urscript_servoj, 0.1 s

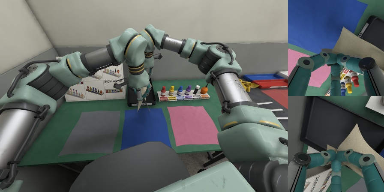R joints 102 32 -88 82 -129 106 37, 633 -192 178, 31 0 -95, -89 35 -29, 0, tips 0 -9 143, 5 5 142, -6 4 142. L joints 97 -1 -75 90 -127 121 90, 435 -116 179, 4 -12 -99, 77 64 -5, 0, tips 0 7 145, 6 -1 143, -9 -6 144. Torso joints 266. Base. Head -17 43. Camera 106 -26 506, 70 -22 -69, -30 -96 0
servoj([1.7729, 0.5576, -1.5357, 1.4311, -2.2531, 1.8570, 0.6445]) # right
rq_move(255) # right
set_thumb([0.000, -0.009, 0.143]) # right
set_index([0.005, 0.005, 0.142]) # right
set_middle([-0.006, 0.004, 0.142]) # right
servoj([1.6924, -0.0127, -1.3147, 1.5699, -2.2161, 2.1086, 1.5790]) # left
rq_move(255) # left
set_thumb([0.000, 0.007, 0.145]) # left
set_index([0.006, -0.001, 0.143]) # left
set_middle([-0.009, -0.006, 0.144]) # left
set_torso([0.266])
set_base([0.000, 0.000, 0.0000])
set_head([-0.3001, 0.7500])

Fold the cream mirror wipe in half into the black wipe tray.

servoj([1.7586, 0.5321, -1.5308, 1.3397, -2.2482, 1.7857, 0.5414]) # right
rq_move(227) # right
set_thumb([0.000, 0.010, 0.131]) # right
set_index([-0.017, -0.009, 0.123]) # right
set_middle([0.016, -0.009, 0.124]) # right
servoj([1.6808, -0.0420, -1.3059, 1.4803, -2.2424, 2.0727, 1.6052]) # left
set_thumb([0.000, -0.001, 0.140]) # left
set_index([-0.003, 0.001, 0.138]) # left
set_middle([0.002, 0.001, 0.138]) # left
set_base([0.000, 0.000, -0.0001])
set_head([-0.3016, 0.7498])
